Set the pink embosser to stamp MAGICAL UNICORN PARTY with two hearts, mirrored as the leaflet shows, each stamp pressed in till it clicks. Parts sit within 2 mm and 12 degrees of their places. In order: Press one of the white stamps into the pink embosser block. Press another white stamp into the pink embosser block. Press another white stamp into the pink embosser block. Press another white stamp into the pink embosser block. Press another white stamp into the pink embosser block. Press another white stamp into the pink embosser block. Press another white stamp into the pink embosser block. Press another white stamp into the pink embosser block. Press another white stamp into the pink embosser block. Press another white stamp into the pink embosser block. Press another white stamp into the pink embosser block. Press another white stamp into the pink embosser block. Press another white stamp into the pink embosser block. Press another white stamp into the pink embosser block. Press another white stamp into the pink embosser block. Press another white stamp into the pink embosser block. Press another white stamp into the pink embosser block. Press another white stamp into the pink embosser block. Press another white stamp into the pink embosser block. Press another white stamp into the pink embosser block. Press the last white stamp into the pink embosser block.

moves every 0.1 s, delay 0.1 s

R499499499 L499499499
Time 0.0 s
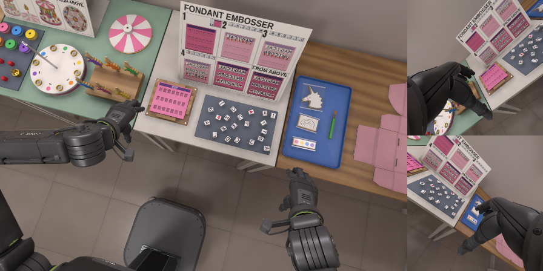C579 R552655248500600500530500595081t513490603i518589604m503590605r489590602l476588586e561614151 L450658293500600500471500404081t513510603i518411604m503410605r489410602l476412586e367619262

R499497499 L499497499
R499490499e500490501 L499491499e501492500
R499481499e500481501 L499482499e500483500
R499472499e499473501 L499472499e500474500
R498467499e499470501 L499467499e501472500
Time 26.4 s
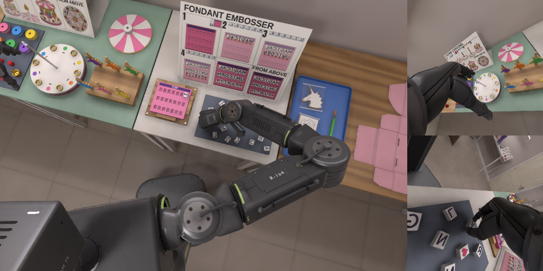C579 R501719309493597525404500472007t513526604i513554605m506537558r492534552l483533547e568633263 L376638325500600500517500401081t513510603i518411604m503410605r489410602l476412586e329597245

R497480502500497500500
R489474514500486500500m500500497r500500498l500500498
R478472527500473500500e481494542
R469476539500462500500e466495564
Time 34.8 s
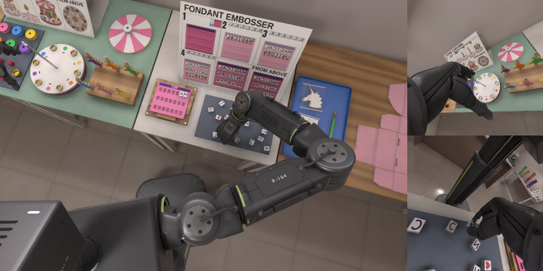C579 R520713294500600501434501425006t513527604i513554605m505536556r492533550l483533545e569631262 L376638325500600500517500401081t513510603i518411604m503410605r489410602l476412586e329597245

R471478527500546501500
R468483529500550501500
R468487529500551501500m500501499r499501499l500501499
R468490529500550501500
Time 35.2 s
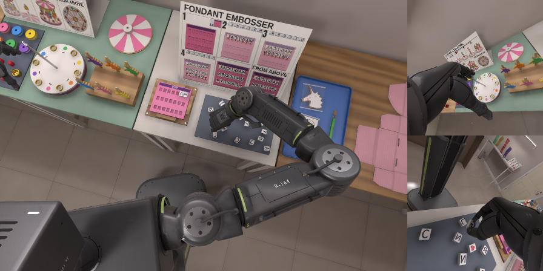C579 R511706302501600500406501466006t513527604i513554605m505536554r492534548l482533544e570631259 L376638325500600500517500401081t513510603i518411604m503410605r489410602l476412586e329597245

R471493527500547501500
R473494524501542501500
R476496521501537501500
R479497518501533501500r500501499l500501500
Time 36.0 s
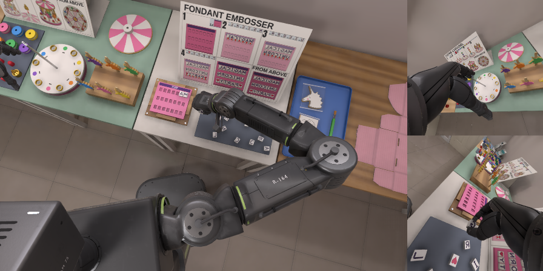C579 R496704317501600499413501549007t513527604i513554605m505537553r491536547l482535543e568630262 L376638325500600500517500401081t513510603i518411604m503410605r489410602l476412586e329596245

R484499513501524500500
R483499514501524500500
R483499515501527501500
R481500516501529501500
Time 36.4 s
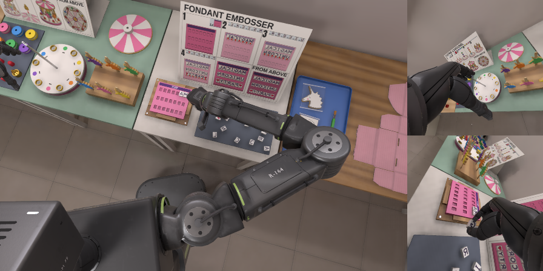C579 R491704322501600499429501570007t513527604i513554605m505537553r491536547l482535543e566630268 L376638325500600500517500401081t513510603i518411604m503410605r489410602l476412586e329596245

R479501519501534500500
R476502522501538500500e472508542
R472503525501544500500e462510550
R470505528501547500500e451513554
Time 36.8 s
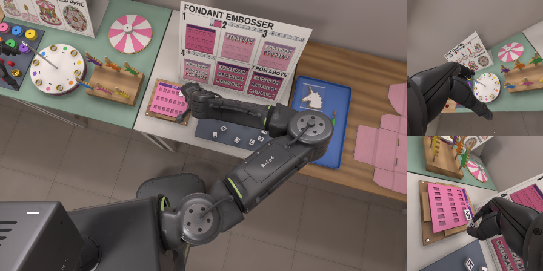C579 R484704328500600499461501592007t513527604i513554605m505537553r491536547l482535543e560632278 L376638325500600500517500401081t513510603i518411604m503410605r489410602l476412586e329596245

R470507527501547500500e446517551
R472510524501543500500e444512546
R479513518501533500500e450507536
R486515511501523499500e462500526
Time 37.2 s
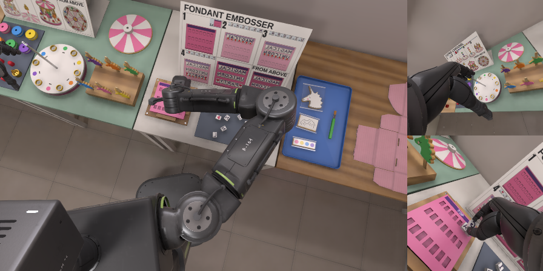C579 R474707337499600500511500599007t513527604i513554605m505537553r491536547l482535543e544637294 L376638325500600500517500401081t513510603i518411604m503410605r489410602l476412586e329596245

R494513506e474498516
R498510502e485497509
R500505500500502500500e494497504
hold
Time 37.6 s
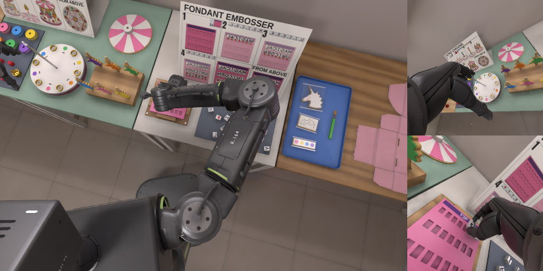C579 R471711340500600500526500597007t513527604i513554605m505537553r491536547l482535543e534637301 L376638325500600500517500401081t513510603i518411604m503410605r489410602l476412586e329596245

hold
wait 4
R501503499500499500500
R501505499500498500500
R501508499
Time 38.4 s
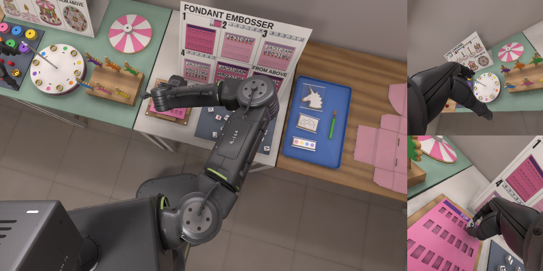C579 R471712340500600500526500597007t513527604i513554605m505537553r491536547l482535543e533637301 L376638325500600500517500401081t513510603i518411604m503410605r489410602l476412586e329597245

R501509499
R500509499
R500508499
R500507498
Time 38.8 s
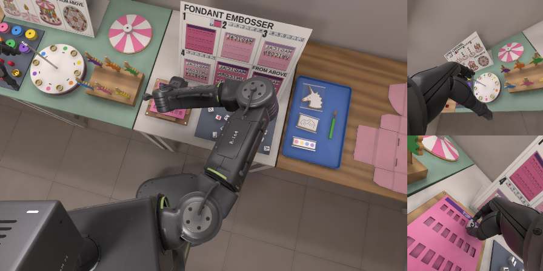C579 R471715340500600500524500597007t513527604i513554605m505537553r491536547l482535543e533638301 L376638325500600500517500401081t513510603i518411604m503410605r489410602l476412586e329597245

R501505498
R501503499
hold
hold
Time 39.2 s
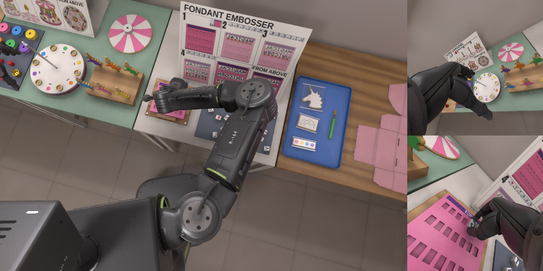C579 R471717339500600500524500597007t513527604i513554605m505537553r491536547l482535543e532639301 L376638325500600500517500401081t513510603i518411604m503410605r489410602l476412586e329597245

hold
Rt500506498i501494498
R500500499t500501500i500500501
Rt500499500i500501500
R501498499t500499500i500502500
R501496499t500499500
R502492499t500499500
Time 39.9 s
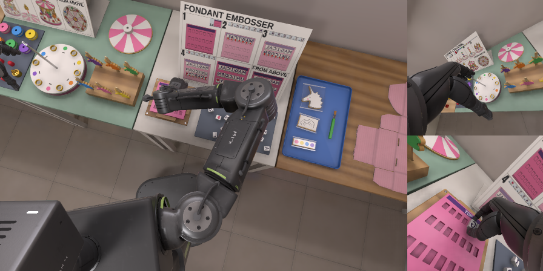C579 R471717339500600500524500597009t513525604i513556605m505537553r491536547l482535543e532639301 L376638325500600500517500401081t513510603i518411604m503410605r489410602l476412586e329597245

R508485497500503501500e508490497
R517479495501507503500i500499500e514482494
R534479491502515505500t500498500m500499503r500499502l500499502e526481486
R550483487503522508500i500500501m500499506r500498505l500499503e537485476
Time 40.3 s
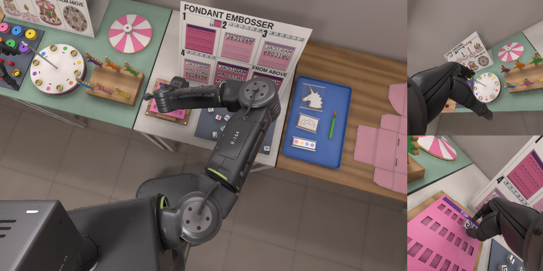C579 R473713339499600500527500596010t513524604i513557605m505537553r491536547l482535543e535636300 L376638325500600500517500401081t513510603i518411604m503410605r489410602l476412586e329596245

R561490483504527509500t500498500i500501500m500499506r500500504e545495466
R566495482505529509500m500500505r500500502l501499504e547499460
R567499481506529509500t500499500m500500504r500500502e543502457
R566503482507529508500m500500502l501499503e539503456
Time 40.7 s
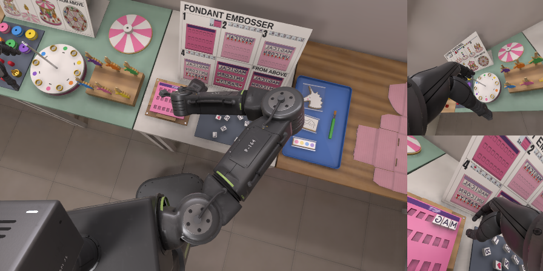C579 R491708335490599506552500586012t512522604i513557605m505536559r492535551l482534546e549633291 L376638325500600500517500401081t513510603i518411604m503410605r489410602l476412586e329597245

R561509483507528507500m500500502e532504460
R554515485506524506500m500501501r500500502e523507466
R536516489504517504500l500500501e512507480
R519513494r500500502e505506491
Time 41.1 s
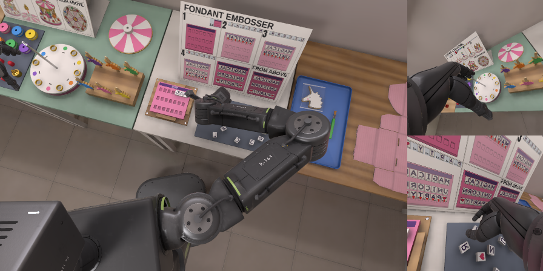C579 R511711330485597518576500565012t512522604i513557605m506536562r492534553l482532549e561634277 L376638325500600500517500401081t513510603i518411604m503410605r489410602l476412586e329597245

R506507497
R501503499
hold
hold
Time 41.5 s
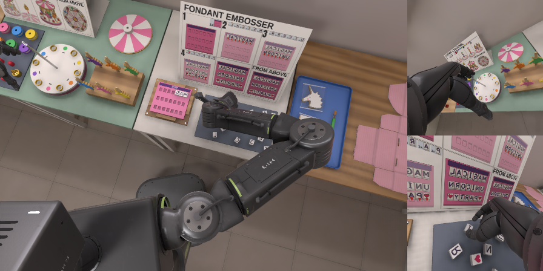C579 R516714329484597521581501559013t512522604i513557605m506537562r492534555l482533550e562636274 L376638325500600500517500401081t513510603i518411604m503410605r489410602l476412586e329597245

hold
R500504498
R500509498501500499500
R500512498
R500511499
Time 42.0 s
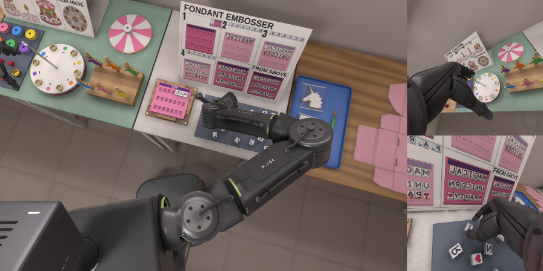C579 R516716329485597521581500559013t512522604i513557605m506537562r492534555l482533550e561637275 L376638325500600500517500401081t513510603i518411604m503410605r489410602l476412586e329597245

R500508499
R500505499
hold
hold
